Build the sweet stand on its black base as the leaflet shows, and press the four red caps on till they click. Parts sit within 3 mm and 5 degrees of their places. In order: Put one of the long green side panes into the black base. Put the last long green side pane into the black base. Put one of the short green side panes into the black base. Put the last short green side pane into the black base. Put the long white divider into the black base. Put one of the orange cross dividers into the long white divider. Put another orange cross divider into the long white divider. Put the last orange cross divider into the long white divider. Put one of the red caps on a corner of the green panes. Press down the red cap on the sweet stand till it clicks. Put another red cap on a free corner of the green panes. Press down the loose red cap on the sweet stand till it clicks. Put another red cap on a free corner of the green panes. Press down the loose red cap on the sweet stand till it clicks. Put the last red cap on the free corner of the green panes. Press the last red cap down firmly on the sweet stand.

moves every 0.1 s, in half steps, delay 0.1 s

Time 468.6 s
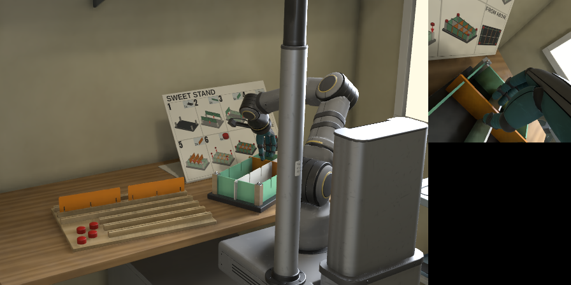C517 R539659725502600501556498583026t513520605i518559606m503558606e577592648

R439472387498468501500
R431484382498464501500e507460440
R421492384498462501500e505472455
R411496388498462501500e500480470
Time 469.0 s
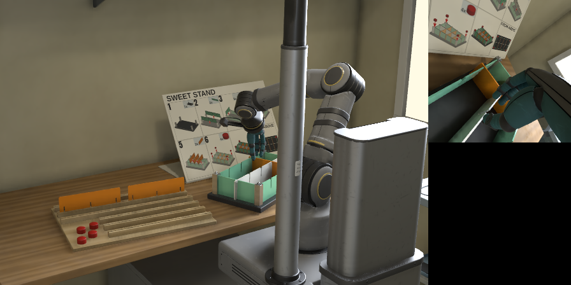C517 R529654708501600502540498592026t513520605i518559606m503559606e578583637

R402498396498460501500e491488484
R393500406498458501500e480492498
R385500418498458501500e468494511
R376500428496456502500e453496522
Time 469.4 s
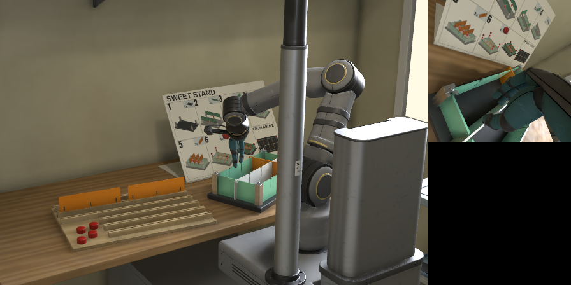C517 R513654691501600502518498598026t513520605i518559606m503559606e577580633

R371500441496458502500e441498529
R366500455498458501500e430504536
R363500469498458501500e423512543
R360502481498458501500e420524551
